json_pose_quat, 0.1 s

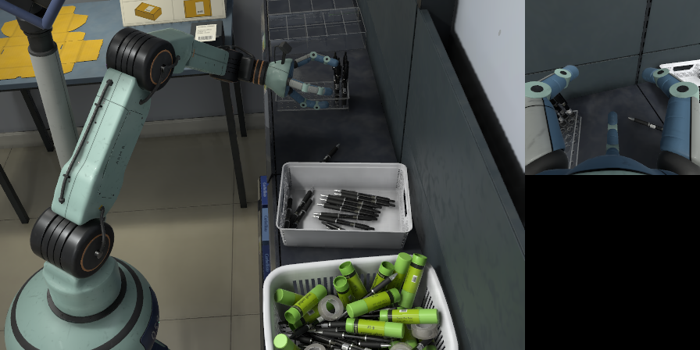R 505 435 153, 96 -19 -19, -27 -79 -55, 99, tips 0 -61 147, 47 28 147, -48 28 147. Base. Camera 434 -744 1012, -7 72 -69, 100 1 -8
{"arm": {"position": [0.505, 0.435, 0.153], "rotation": [0.125, -0.712, 0.296, -0.624], "gripper": 0.099, "thumb": [0.000, -0.061, 0.147], "index": [0.047, 0.028, 0.147], "middle": [-0.048, 0.028, 0.147]}, "base": [0.000, 0.000, 0.000]}

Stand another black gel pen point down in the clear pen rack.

{"arm": {"position": [0.505, 0.427, 0.156], "rotation": [0.120, -0.698, 0.390, -0.589], "gripper": 0.081, "thumb": [0.000, -0.053, 0.147], "index": [0.038, 0.022, 0.145], "middle": [-0.038, 0.022, 0.146]}}
